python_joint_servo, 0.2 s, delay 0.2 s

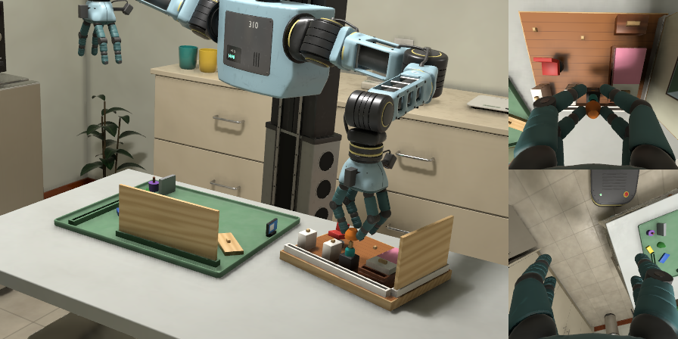R joints 119 51 -99 107 -68 98 146, 432 -196 294, 0 0 -100, 0 100 0, 112, tips 19 -66 131, 19 66 131, -19 66 131, -19 -66 131. L joints 113 102 -117 85 -95 87 80, 322 620 97, -4 0 -100, -10 99 0, 17, tips 19 17 131, 19 -16 131, -19 -18 132, -19 18 132. Torso joints 705. Base. Camera 1240 1401 577, -61 -73 -31, -78 63 6
right.servo_j([2.081, 0.890, -1.728, 1.872, -1.195, 1.707, 2.553])
right.gripper.move(0.112)
right.move_thumb(0.019, -0.066, 0.131)
right.move_index(0.019, 0.066, 0.131)
right.move_middle(-0.019, 0.066, 0.131)
right.move_ring(-0.019, -0.066, 0.131)
left.servo_j([1.968, 1.781, -2.044, 1.482, -1.653, 1.514, 1.396])
left.gripper.move(0.017)
left.move_thumb(0.019, 0.017, 0.131)
left.move_index(0.019, -0.016, 0.131)
left.move_middle(-0.019, -0.018, 0.132)
left.move_ring(-0.019, 0.018, 0.132)
torso.move(0.705)
base.move(0.000, 0.000, 0.000)

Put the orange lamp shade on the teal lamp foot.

left.servo_j([1.957, 1.772, -2.062, 1.472, -1.644, 1.487, 1.396])
left.move_thumb(0.019, 0.017, 0.132)
left.move_index(0.019, -0.017, 0.132)
left.move_middle(-0.019, -0.004, 0.127)
left.move_ring(-0.019, 0.004, 0.126)
